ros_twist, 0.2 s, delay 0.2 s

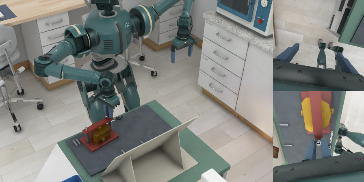R 448 -265 137, 0 0 -100, -96 -27 0, 16. L 370 254 237, 0 0 -100, 0 -100 0, 110. Base. Camera 1635 -905 1297, -66 45 -61, 57 82 -1

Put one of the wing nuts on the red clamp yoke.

right_twist: {linear: {x: 0.001, y: -0.001, z: -0.002}, angular: {x: 0.00, y: 0.00, z: 0.00}}
right_gripper: {position: 0.000}
left_twist: {linear: {x: 0.000, y: 0.000, z: 0.000}, angular: {x: 0.00, y: 0.00, z: 0.00}}
left_gripper: {position: 0.110}
cmd_vel: {linear: {x: 0.000, y: 0.000}, angular: {z: 0.00}}
